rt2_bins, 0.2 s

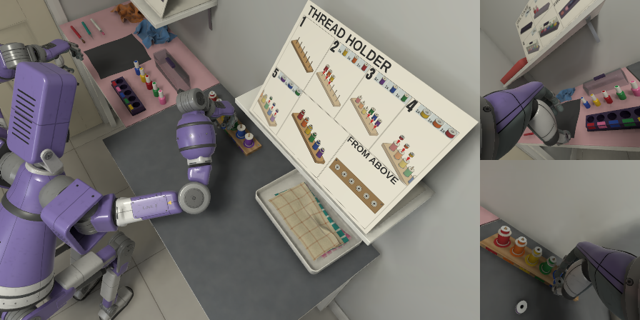R 651 -309 94, 3 -1 -100, 91 -41 4, 13, tips 14 32 124, 21 59 125, 4 61 125, -13 55 122. L 519 245 202, 34 3 -94, -94 -8 -34, 40, tips 15 -19 124, 21 -74 126, 4 -74 125, -13 -74 122. Base. Camera -9 -814 1081, 47 31 -83, 55 -84 0

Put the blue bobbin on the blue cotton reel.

0 135 120 134 128 128 123 255 128 128 128 128 128 128 128 128 128 128 128 128 128 128 128 128 128 128 149 128 128 128 128 128 128 128 128 128 128 128 128 128 128 128
